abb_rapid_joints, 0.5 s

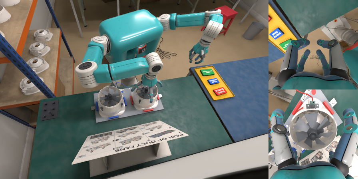R joints 105 58 -70 105 -70 96 -87, 444 -168 128, 0 1 -100, 93 -37 -1, 126, tips 0 -86 115, 87 0 114, 0 86 115, -86 0 115. L joints 109 62 -68 99 -67 103 -28, 452 196 180, 0 -1 -100, -6 -100 1, 31, tips 0 22 123, 22 0 123, 0 -22 123, -22 0 123. Torso joints 266. Base. Camera 724 -495 764, -41 35 -84, 56 83 6
T_ROB_R: MoveAbsJ [105.2,58.4,-70.0,104.5,-70.4,96.3,-87.4], vmax, fine, tool0;
T_ROB_R: g_MoveTo 126.1;
T_ROB_R: Set_thumb [0.0,-85.9,115.0];
T_ROB_R: Set_index [87.3,0.0,113.6];
T_ROB_R: Set_middle [0.0,86.4,114.7];
T_ROB_R: Set_ring [-86.0,0.0,114.9];
T_ROB_L: MoveAbsJ [108.8,61.6,-67.7,99.2,-67.1,102.5,-28.3], vmax, fine, tool0;
T_ROB_L: g_MoveTo 30.9;
T_ROB_L: Set_thumb [0.0,22.5,123.0];
T_ROB_L: Set_index [21.9,0.0,122.7];
T_ROB_L: Set_middle [0.0,-21.8,123.2];
T_ROB_L: Set_ring [-21.9,0.0,122.9];
Set_torso [266.4];
Set_base [0.0,0.0,0.0];

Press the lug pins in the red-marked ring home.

T_ROB_R: MoveAbsJ [107.0,58.3,-68.9,102.8,-68.7,98.6,-87.8], vmax, fine, tool0;
T_ROB_R: Set_thumb [0.0,-85.8,114.8];
T_ROB_R: Set_index [85.2,0.0,115.5];
T_ROB_R: Set_middle [0.0,85.5,115.6];
T_ROB_R: Set_ring [-86.1,0.0,114.9];
T_ROB_L: g_MoveTo 31.1;
T_ROB_L: Set_thumb [0.0,22.7,122.2];
T_ROB_L: Set_index [22.7,0.0,122.5];
T_ROB_L: Set_middle [0.0,-21.9,122.6];
T_ROB_L: Set_ring [-22.0,0.0,122.6];
